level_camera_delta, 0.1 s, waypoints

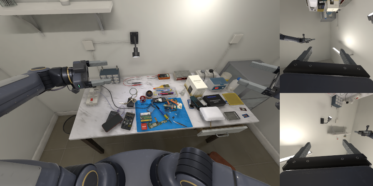R 426 267 327, -68 11 73, -71 16 -68, 110. L -144 286 360, 94 11 32, -30 -16 94, 95. Base. Head -6 50. Camera 827, 0 77 64, 100 0 0

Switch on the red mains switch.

R480520510499498483480 L480530510507509512467 B500500500 E499499
